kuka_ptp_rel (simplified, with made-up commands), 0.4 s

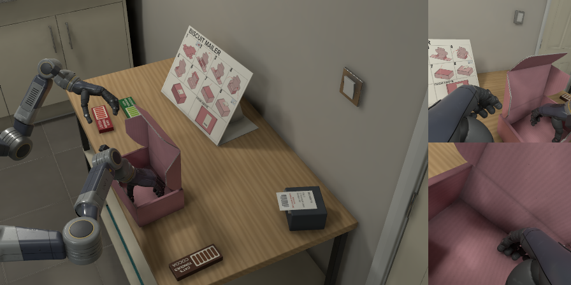R joints 15 86 -91 73 58 -68 59, 611 -20 839, -4 -1 -100, 99 9 -4, 71, tips 15 4 124, 21 90 125, 4 91 125, -13 90 122, -28 92 108. L joints 34 57 -14 84 70 -93 16, 565 208 1026, 1 -72 -69, -97 16 -18, 71, tips 15 -4 125, 21 -89 126, 4 -90 125, -13 -90 122, -28 -92 108. Torso joints 458. Base. Camera 292 -1198 2092, 33 68 -65, 90 -44 0

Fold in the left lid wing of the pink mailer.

R: GRIP(74.2)
R: SET_middle({middle_x -0.9, middle_y -2.2, middle_z 0.8})
L: PTP_REL {A1 0.00, A2 -0.05, A3 -0.01, A4 0.07, A5 -0.01, A6 0.00, A7 0.03}
L: GRIP(71.1)
SET_base({forward 13.2, left 0.0, turn_left 0.01})
